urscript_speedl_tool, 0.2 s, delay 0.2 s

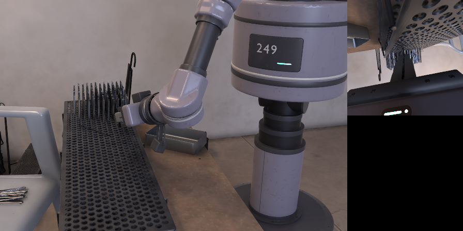R -128 353 929, -55 38 74, -80 0 -59, 2. Camera 465, 0 35 94, 100 0 0

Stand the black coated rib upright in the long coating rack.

speedl(in_tool([0.000, 0.000, 0.000, 0.00, 0.00, 0.00]), a=5)
rq_move(152)
